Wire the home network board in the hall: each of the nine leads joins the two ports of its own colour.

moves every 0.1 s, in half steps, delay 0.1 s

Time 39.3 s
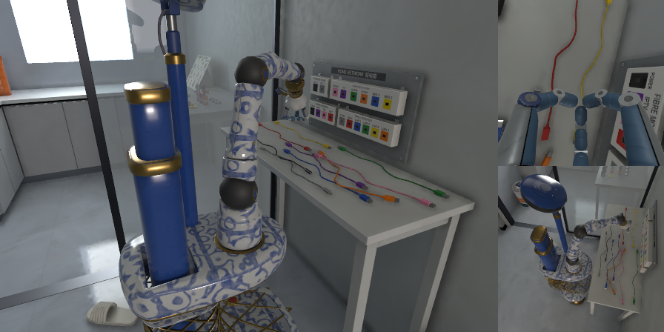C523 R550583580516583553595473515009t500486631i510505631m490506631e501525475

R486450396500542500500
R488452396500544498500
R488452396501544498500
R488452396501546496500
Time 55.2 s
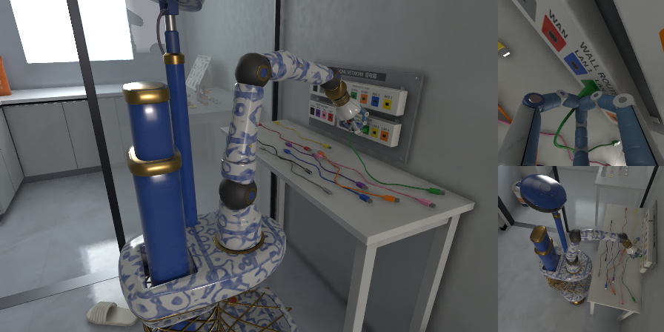C523 R603583529557578524566473430001t500490633i505502630m492505633e504523464

R525504510
R523502509
R514502507
R507500502
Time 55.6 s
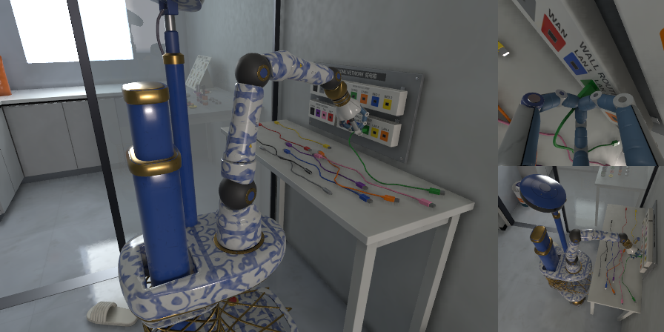C523 R603583529557578524566473430001t500489632i505502629m492505633e504523464

R505500503
R507500502
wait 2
R506500500t500507497i495498498m509494494
R504500499t500493506i509506508m495502504
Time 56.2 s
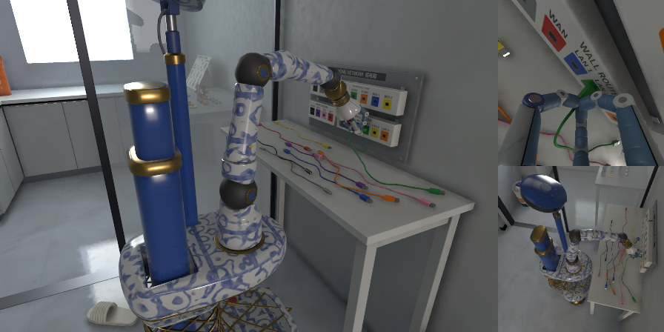C523 R603582529558578524566473430001t500490633i505502630m492505633e504523464

R502500500t500475512i525515514m477512511
R500500500t500468512i531518514m471516512
R489498497t500473508i536521514
R473492490498504500500t500488502i527515506m487508503
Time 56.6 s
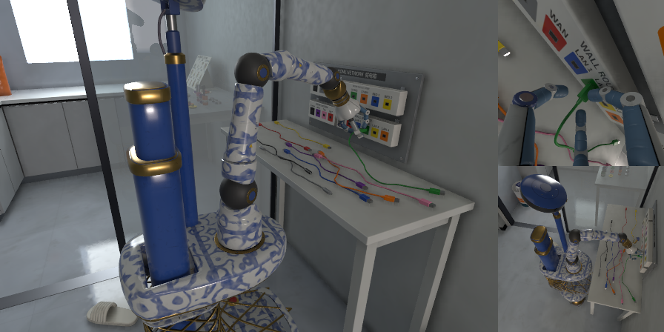C523 R602582529558578524566473430046t500464645i520512641m471517645e503522463

R453488487492512502500i524514503
R433488488486520501500i515509500
R418502500479528497500t500499500i499500500
R414518518474530494500t500499500i493496500
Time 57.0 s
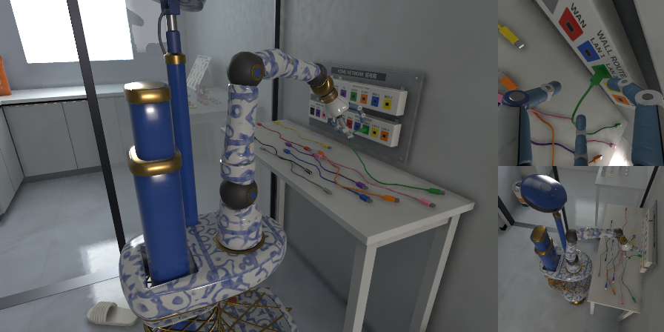C523 R591580526560579513558468425077t500458646i547527646m463521646e499522459

R414532534471530493500
R420542541471530493500i495497500
R435546543473526490500
R454544538477522491500e513522583
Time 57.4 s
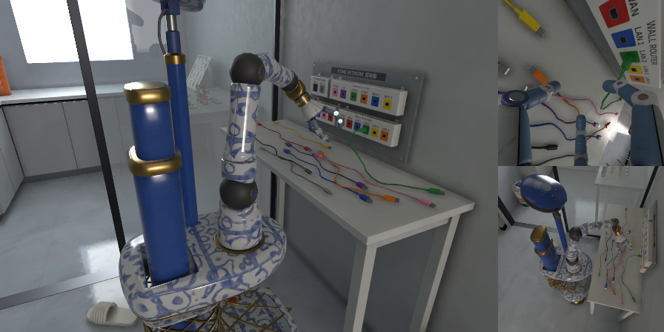C523 R573588532564575484539450423072t500457646i539523646m463522646e500523467

R473538523486514495500
R486530512493506498500
R497518503
R499508502
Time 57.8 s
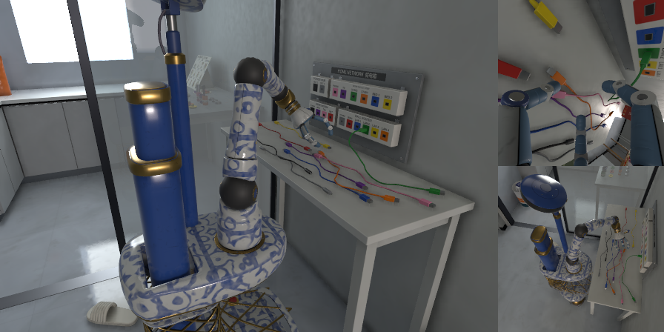C523 R568595536565571471531441425071t500457646i538522646m463522646e502526480

hold
R500500500
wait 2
R500508500
R500516500
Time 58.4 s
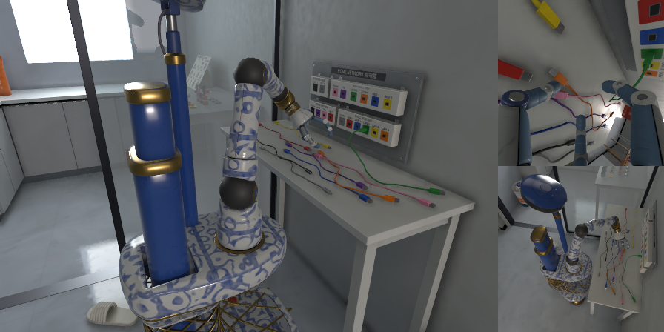C523 R568596537565571472531442425071t500457646i538522646m463522646e502526481

R500524500
R500528498
R500524500
R500514500
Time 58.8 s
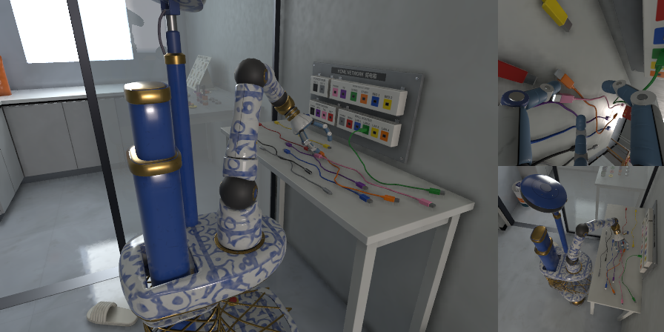C523 R568601537565571471531442425071t500457646i538522646m463522646e502527482

R505506495
R511500487
R522500480
R527500475t500499500
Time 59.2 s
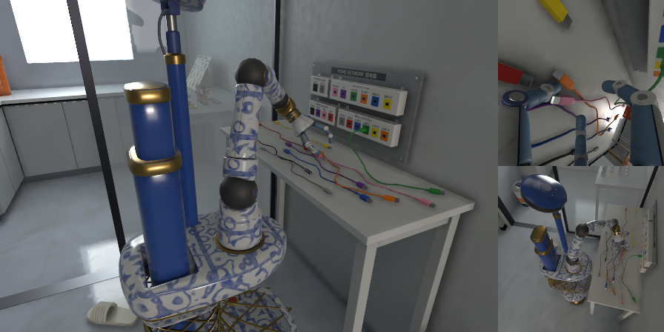C523 R570602535565571472531442425071t500457646i538522646m463522646e503527482

R530500472
R530500472
R526500473t500498501
R520500474
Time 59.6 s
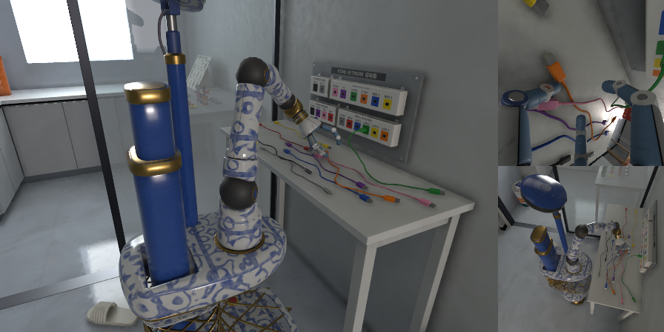C523 R576602529565571472531442425071t500457646i538522646m463522646e503526479

R514500482
R508500492
R500496500
R497490505
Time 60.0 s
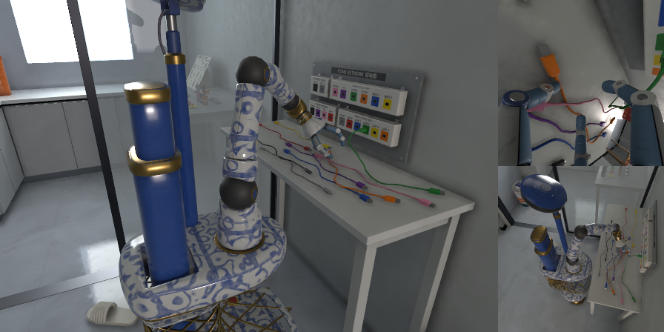C523 R578602526565571472531442425071t500456646i538522646m463522646e503525477

R498478507
R499466502t500501500
R498466500t500501499
R500472500
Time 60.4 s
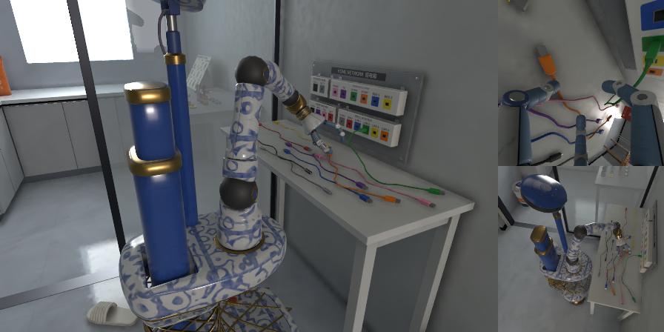C523 R578596527565571472531442425072t500456647i538522646m463522646e503525476

R500480500
R500486500
hold
hold
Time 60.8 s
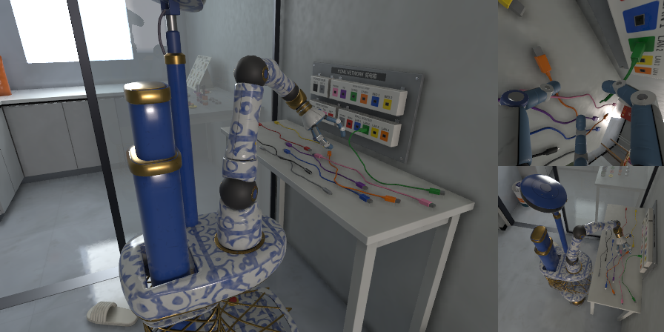C523 R578593527565571472531442425071t500457646i538522646m463522646e502525475

hold
R501490487502500501500t500505494i495497493m504497493
R503478470507502502500t500509491i490494487m509495487
R515464445514504505500t500512488i490494487m510494488
R528458425516506506500t500511492i491494492m509495493
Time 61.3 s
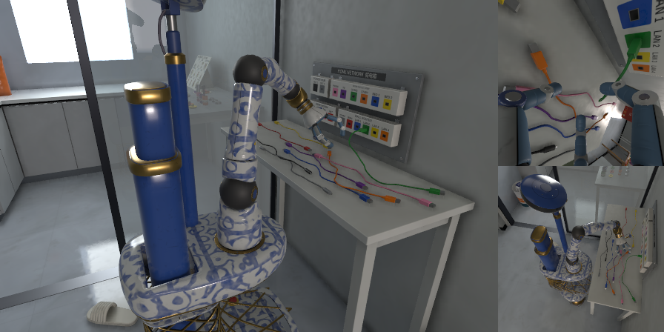C523 R578591524564572473531444423060t500461641i533519641m468519640e501524471

R544464411516510506500i491495497m509495497
R558478409514514505500i491495499m508495499
R567494413509514504500t500502499i489494500m511494499
R572506416509510502500t500505500i491495500m506496500
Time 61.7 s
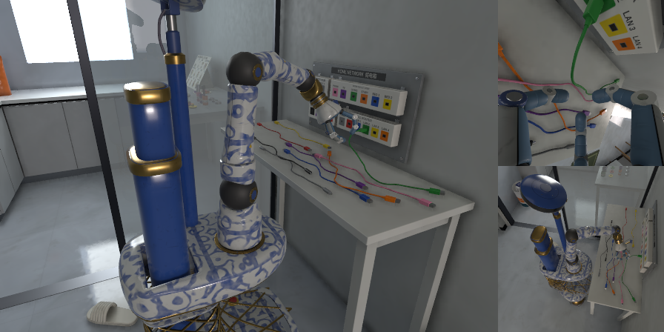C523 R587584507559578477528454415036t500472633i522512633m478512633e498522459

R576516417508506500500t500506500i496497500m505497500
R577522419508504498500t500510500i497498500m504498500
R576528423506500499500t500501499i497498498m503498498
R576532425506498499500t500507495i488493492m512493492
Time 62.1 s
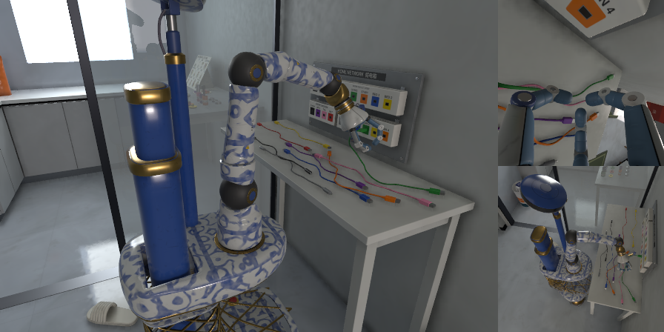C523 R603587489557580479523460411020t500479633i514508633m485508633e500522458

R578536427507498496500t500503500i499500500m501500500
R577536429509498496500t500504501
R568532435507498496500t500500502i504503503m496502503
R556524445507498496500t500501501i503502502m497501502
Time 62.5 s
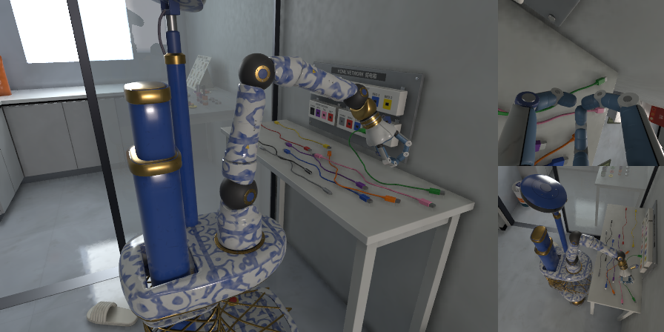C523 R619594474558580484524465409010t500484632i510506631m490506631e507523461

R539516459507500496500
R524510473505500497500
R511504487503500497500t500501500
R502500493
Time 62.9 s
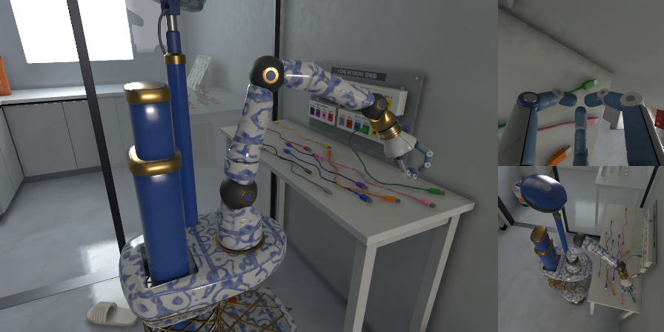C523 R628598464560579488523469408013t500485633i512507633m487507633e513524462

hold
R500500500
hold
hold
R510508498500502500500t500497500i502501500m498502500
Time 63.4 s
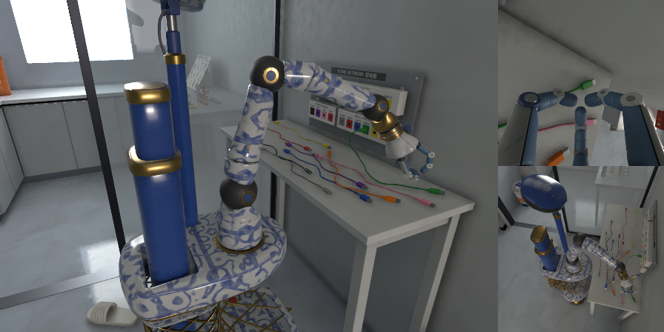C523 R629598464560579489523469408013t500485633i512507633m487507633e513524462

R521516495i503501500m497502500
R529526493
R531530492
R530530495
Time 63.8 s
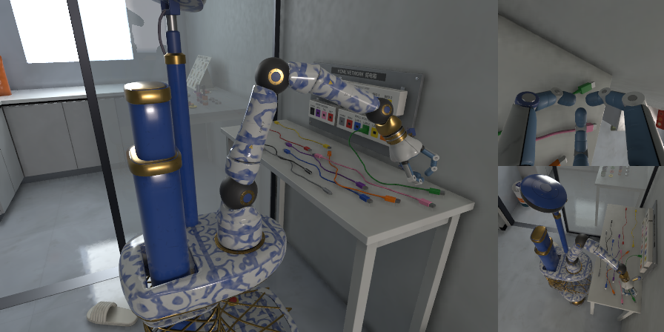C523 R633601463560579488522469408018t500483633i515508633m485509633e518526464

R522526497
R514522497
R509520496
R507518496
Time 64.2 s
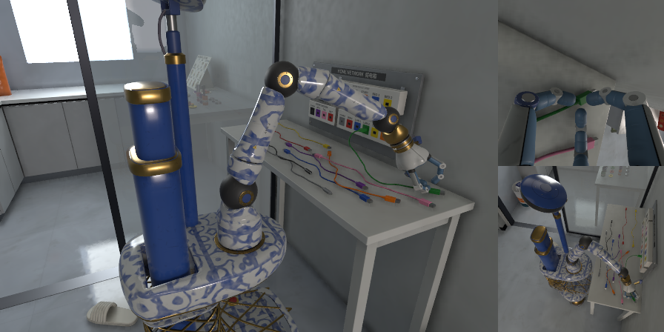C523 R638607462560579488522469408019t500482633i515509633m485509633e524528466

R507512496
R505506497
R503506497500502500500
hold
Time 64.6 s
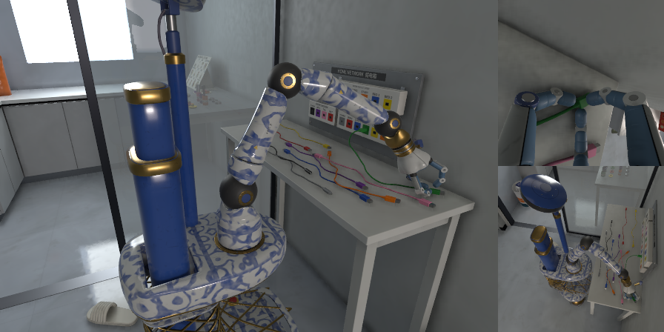C523 R639609461560579488522469407019t500483632i515509633m485509632e526529466

R502504500
hold
Rt500499501
Rt500503501i497499500m502499501
R502506500t500505501i495498500m504497501
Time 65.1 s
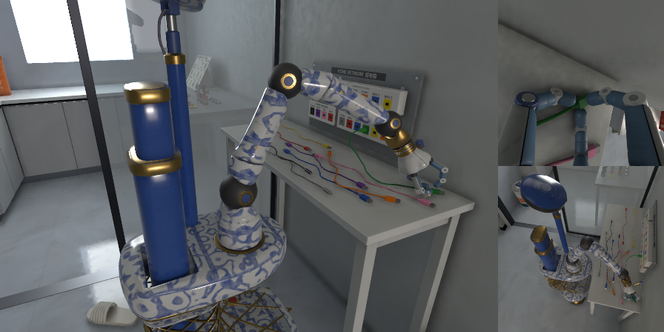C523 R639609461560579488521469407019t500483632i515508633m485509632e526529466

R500508500t500505500m504497500
R500510500t500505500i495497500m505497500
Rt500499500i495497500m500499499
hold
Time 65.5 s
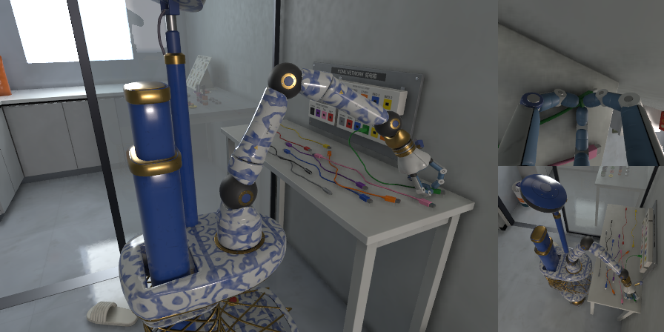C523 R639609461560579488521469407010t500488633i510506633m488509634e526529466

Rt500502499i498499499m503496498
R500506500t500505498i495497497m506495496
R500502500
R500496498
R500488498t500505497i495497497m507494495
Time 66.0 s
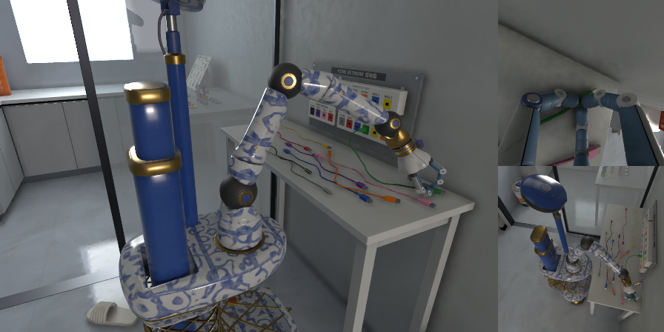C523 R639609461560579488521469407008t500488633i508504632m488509634e526529466

R493476496t500505497i496498497m507495496
R484472494t500505497i496498497m506495496
R486476493t500506497i496498497m507495495
R493484496
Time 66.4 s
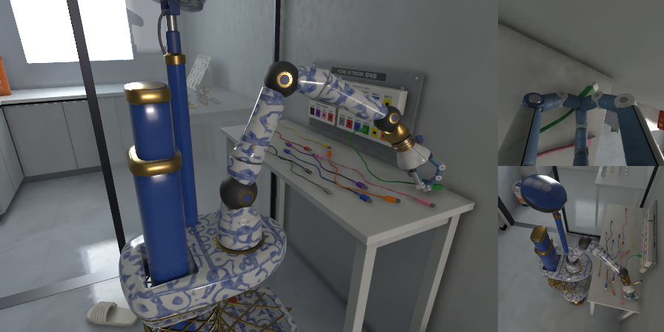C523 R637605460560579488521469407002t500490632i505503630m491506632e523528465

R498490499i496497497
hold
hold
hold
R490492511498494500500
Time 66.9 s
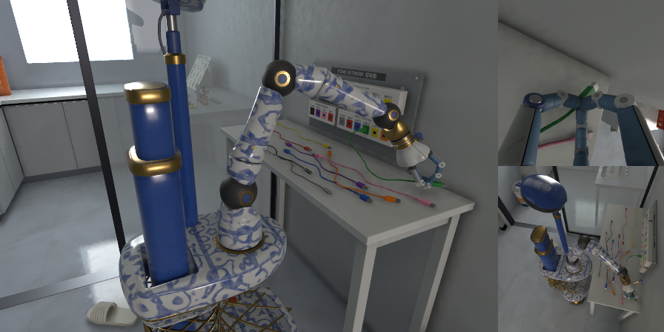C523 R636603460560579488521469407002t500490632i505503630m491506632e521527464

R478480526498490500500
R459462551496484501500
R444450572494480501500
R435444585494480501500t500506496i495497497m508494494
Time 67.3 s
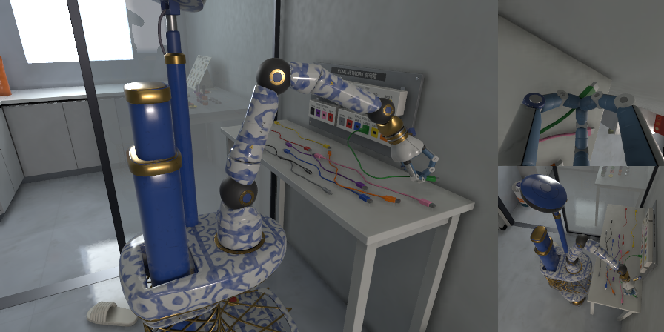C523 R632599466561579490528468410002t500490632i505503630m491506632e516525463

R432444591496482501500t500507495i494496496m509494493
R431446596496484501500t500508495i493496495m510493492
R433444595498484499500i492495494
R435444595497482497500m511493491
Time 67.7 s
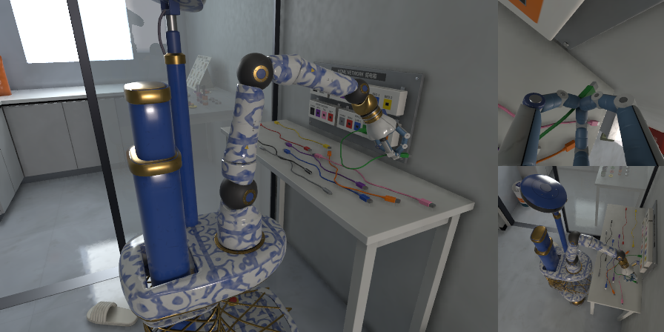C523 R617587485562579496540464416001t500491632i505503630m491506633e504522459

R436444597497478497500t500508494m511492491
R438444598499474496500
R440442598499472494500
R438444598497474495500
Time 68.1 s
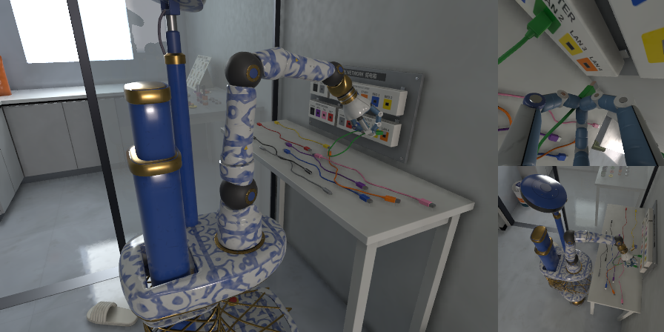C523 R604575506564577504552461424001t500491633i505503630m491506633e497521455

R438446598497476497500
R438448598498478499500
R442450597498480499500
R457456591498482499500t500508495i493496495m510493492
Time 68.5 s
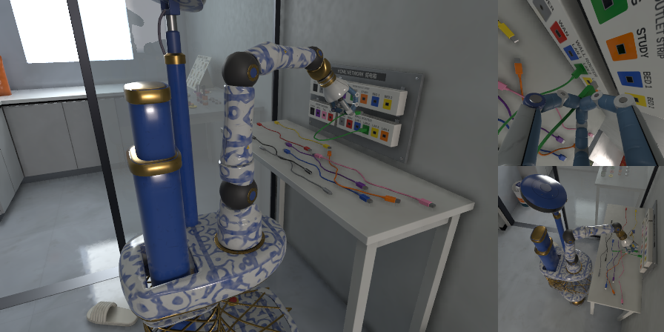C523 R590563527565575514563458435001t500491633i505503630m492506633e496521456

R477464580498486499500t500507495i494496496m509493493
R498478556498492500500t500508495i493496495m510493492
R513488534498496500500t500509494i492495494m511492491
R514496515t500508495i494496495m510493492
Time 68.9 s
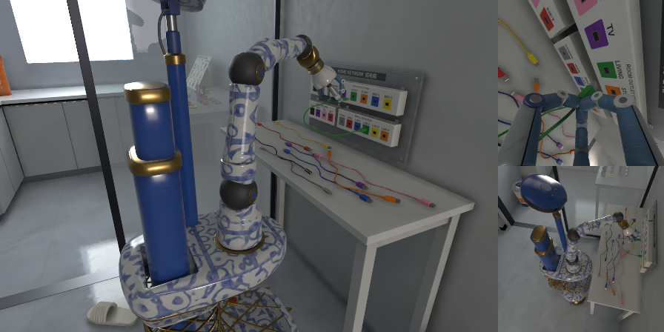C523 R584556543564575519569456442001t500491633i504503630m492506633e500522464

R510498506t500506496i495497497m508494494
hold
hold
hold
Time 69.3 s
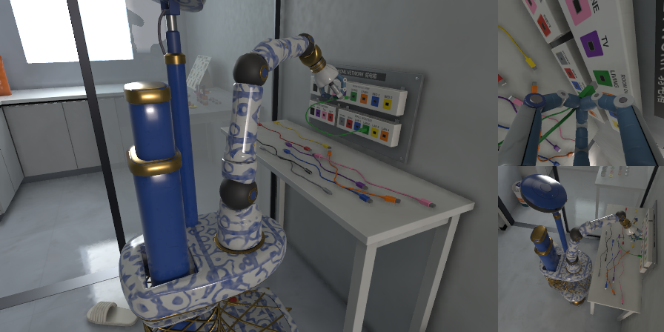C523 R586555546563575519569456443001t500491633i505503631m492506633e502523467

hold
hold
R503498503503502495500
R508498506502506493500
R510498508502506493500
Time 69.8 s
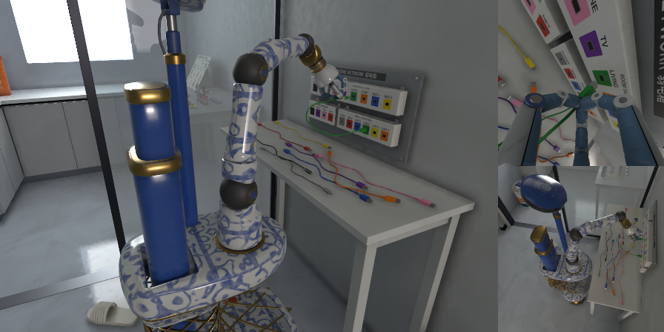C523 R587555546564574519568455442001t500491633i505503631m492506633e502523467

R514500507501504496500
R514498507
R516500506
R512500505
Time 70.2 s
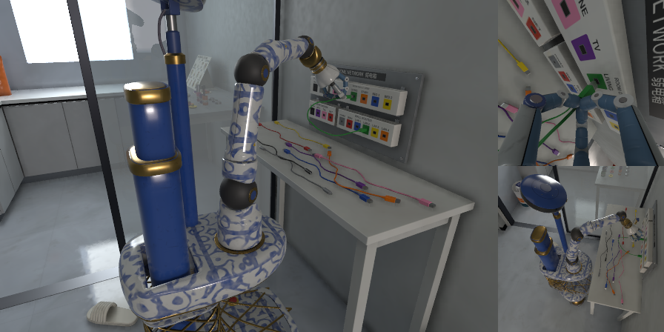C523 R589555547567572518565454440001t500491633i505503631m492506633e503523469

R507500502
R504500501t500507495i494496496m509494493
Rt500508495i493496495m510493492
Rt500509494i492495494m511492491
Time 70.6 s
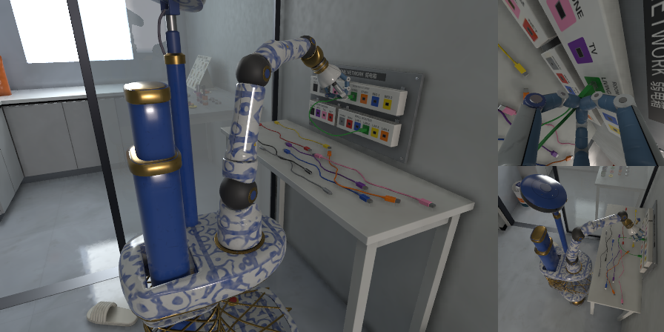C523 R591555548567572518565454440001t500491633i504503631m492506633e504524470

hold
hold
R507500502
R511500503
